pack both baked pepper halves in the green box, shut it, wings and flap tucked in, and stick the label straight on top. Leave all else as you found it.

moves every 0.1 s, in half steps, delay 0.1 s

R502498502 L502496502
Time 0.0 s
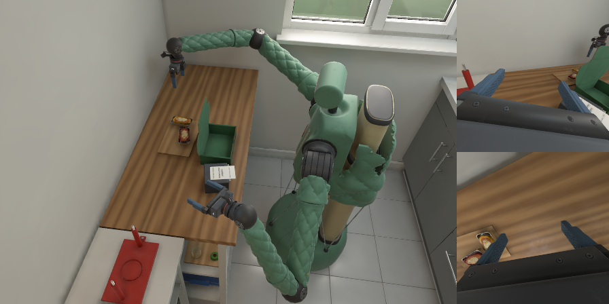C548 R435786645500600500526500597110e548748700 L478770443417507556556511582110e582874390

R502494502 L502494502
R502488500e491496493 L504486502e498490500
R504478500e491484493 L504478502e500480500
R504468502e491474493 L504466502e500468500
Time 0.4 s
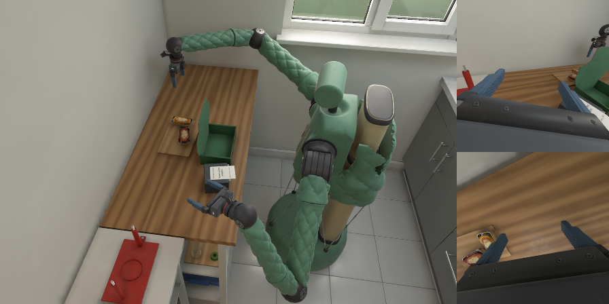C548 R434784645500600500526500597110e547747700 L478768443417507556556511582110e582873390

R504460502e491468493 L502460502e500462500
R502450502e489462491 L502450502e496452498
R502444502e489458491 L502444500e494448494
R502446502e489458491 L504444500e493448492
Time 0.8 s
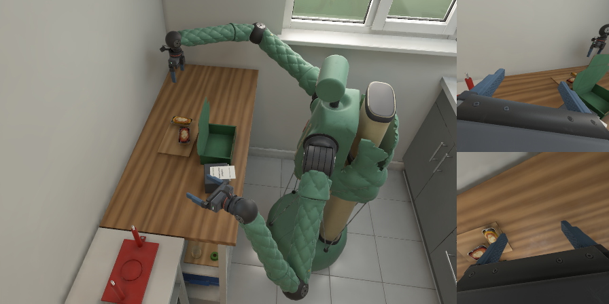C548 R435775645500600500526500597110e548739700 L478759443417507556556511582110e582865390

R502450500e489462491 L504450502e496452496
R504454502e489464493 L502454502e498456498
R504456502e491464493 L502454502e498456500
R502454502e491462493 L504452502e498456500
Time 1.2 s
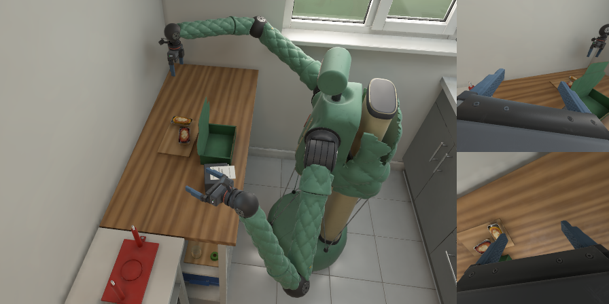C548 R435765645500600500526500597110e548730700 L478749443417507556556511582110e581855389

R502454502e489460491 L504454502e498456500
R502456502e489462493 L502456502e500458500
R504454502e489460493 L502454502e500454498
R504454502e489462493 L504452502e498454498
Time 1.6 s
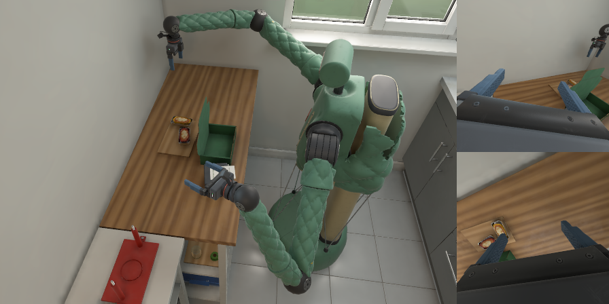C548 R434756645500600500526500597110e548721700 L478740443417507556556511582110e581846389

R504456502e489462491 L504454502e498456498
R502454502e489464491 L502454502e498456498
R502456502e489464491 L502456500e498458500
R502458502e489464491 L504456500e498458500
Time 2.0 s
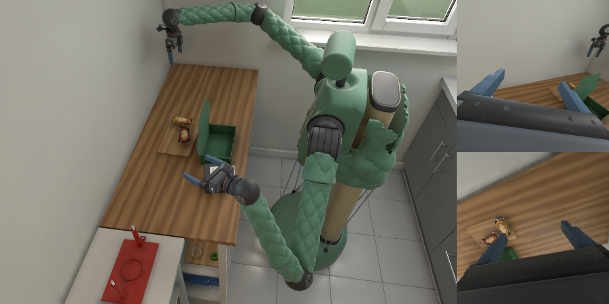C548 R435747645500600500526500597110e548711700 L478731443417507556556511582110e581837389

R504458500e489464491 L504456502e498458498
R504456502e489464491 L504454502e498456498
R504454502e489464491 L504454502e498456498
R502456502e489464491 L502456502e498458500
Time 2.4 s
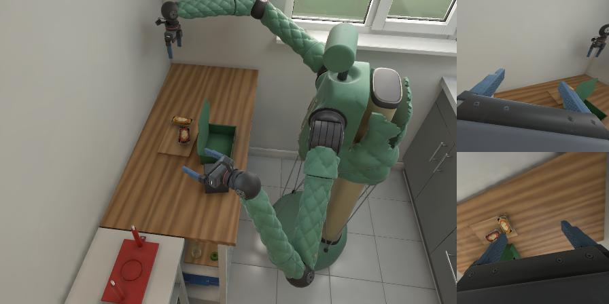C548 R435738645500600500526500597110e548703700 L478722443417507556556511582110e581828389

R502456502e489464491 L502456502e498456500
R504456502e489464491 L504454502e498456498
R504456502e489464491 L504456502e498456498
R504460502e489466491 L504460502e500460502
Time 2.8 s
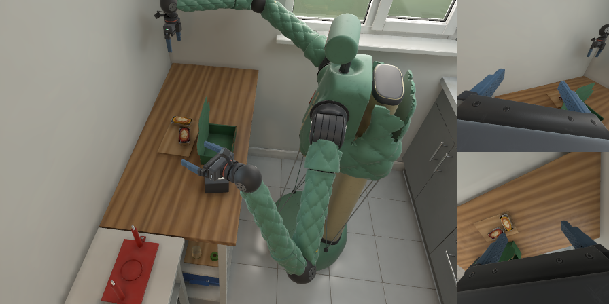C548 R435729645500600500526500597110e548694700 L478713443417507556556511582110e581819389

R502470502e487468493 L504468502e504466506
R502478502e487480493 L504476502e504476504
Re487494491 L502486502
hold
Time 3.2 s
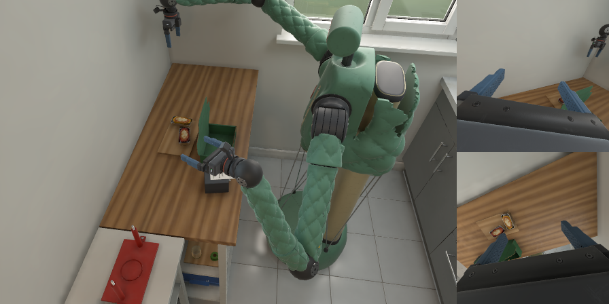C548 R435724645500600500526500597110e548686700 L478708443417507556556511582110e582812390

hold
hold
hold
hold
B497503503
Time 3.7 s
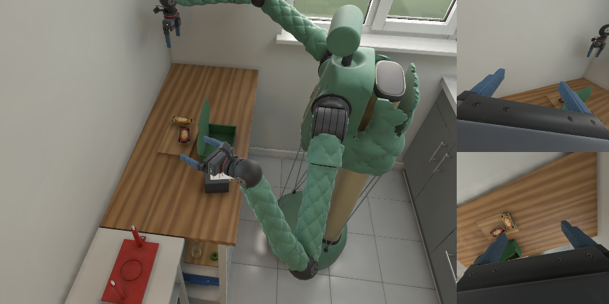C548 R434724645500600500526500597110e548686700 L478708443417507556556511582110e582812390

B491508509
B482516516
B474523523
B467530530
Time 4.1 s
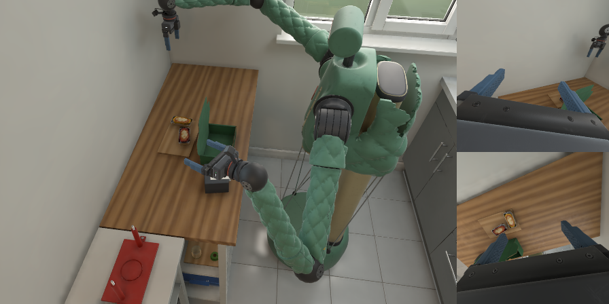C548 R434725637500600500523500597110e547686694 L483708436416508553554511583110e590812384

B460535537
B454540541
B451542544
B450543546
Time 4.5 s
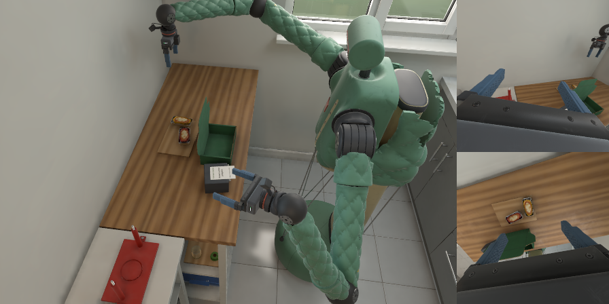C548 R439724596500600500513500599110e544686665 L508708401411507544545511589110e619813362

B449544547
B450543545
B454539542
B458536539
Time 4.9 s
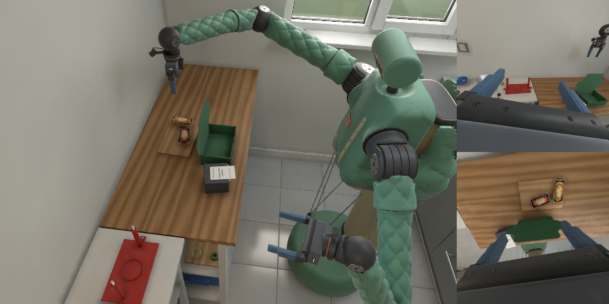C548 R450723546500600500500500600110e545686629 L545708362406507532533511594110e659812338

B465531533
B473524525
B481517518
B489510510
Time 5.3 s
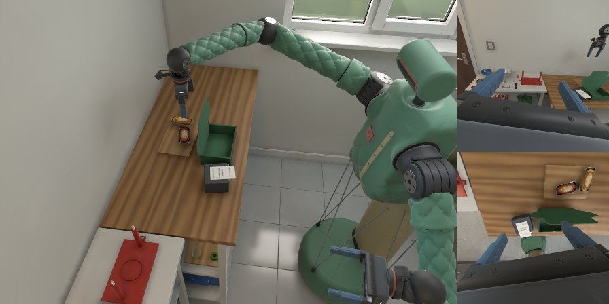C548 R463723511500600501490499600110e549686603 L575708337403507523524511597110e690812324

hold
hold
hold
hold
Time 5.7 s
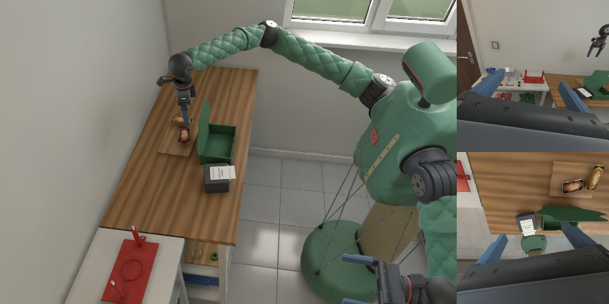C548 R464724505500600500488500599110e549687598 L579708334403507521522511597110e696811322

hold
hold
R504496502
hold
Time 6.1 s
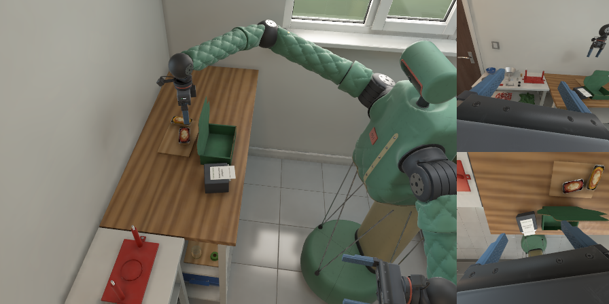C548 R465724505500600500488500599110e549686598 L580708333402507521522511597110e697812322

hold
hold
R495506516500502502500
R484518531500506504500
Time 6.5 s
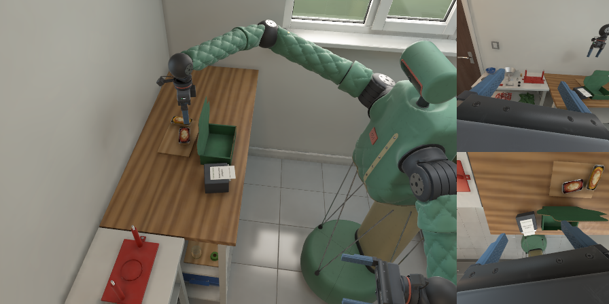C548 R464724505500600500488500599110e550686598 L580708334403507521522511597110e696812322

R471534552500510506500
R460546567499512508497
R457552577499512510500e504528526
R457554581501510510494e506528526
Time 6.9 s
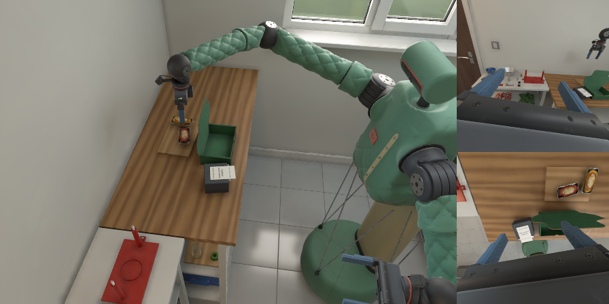C548 R459731515496600500495499600110e551691603 L580708333403507521522511597110e696812322

R461554579501510508500e503532522
R463558579501510508495e503536522
R465558581501510508500e506534524
R467558580501510508495e505534522
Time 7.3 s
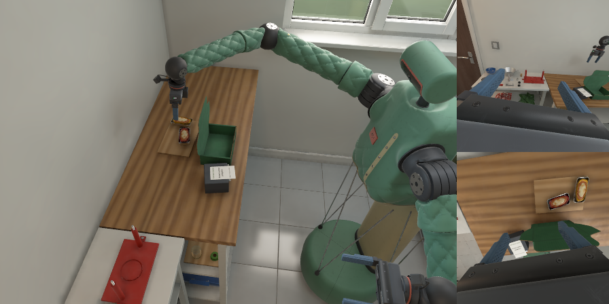C548 R450743531490600501503499600099e554696611 L580708333403507521522511597110e696812322

R470560584498508506500e505536522
R472560584498508506495
R474562584500508506500
R475562580500508506494
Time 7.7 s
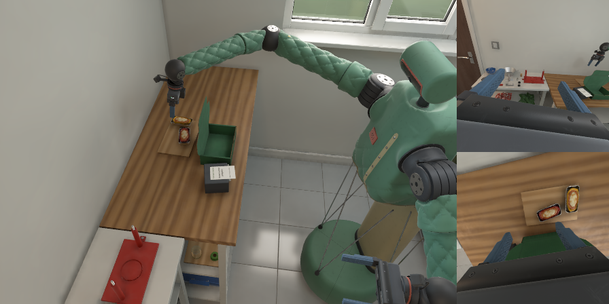C548 R443757548486599502509500600089e557703618 L580708333403507521522511597110e696812322

R479560580500506506500e505534516
R482562581500506506494e507528516
R486562581500506506500
R490568583500506504495
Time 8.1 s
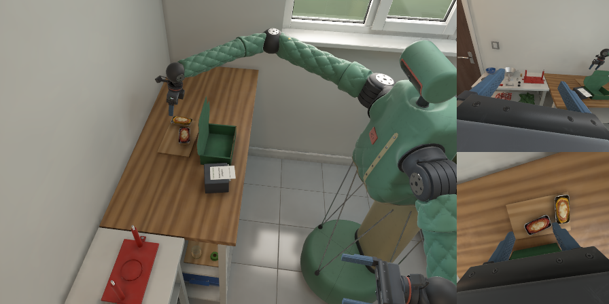C548 R438770565482598503514499599077e560709624 L580708333403507521522511597110e696812323

R496566582500506504500
R501566578500506504497
R515564573500504504500e518532525
R524556562500502504500e522522527
